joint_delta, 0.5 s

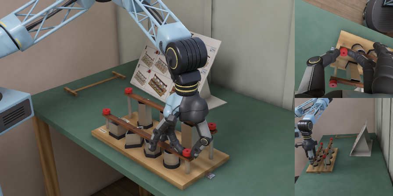R joints 24 65 -76 106 69 70 148, 254 -614 102, 0 0 -100, 3 100 0, 20, tips 0 -23 176, 30 95 176, 0 20 177, -30 95 176. Torso joints 519. Base. Camera -624 -1020 719, 77 47 -43, 50 -87 -5

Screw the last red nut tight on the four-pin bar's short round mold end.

R496511489501510512587485t500511496i500500500m500486495r500500500 B500500500
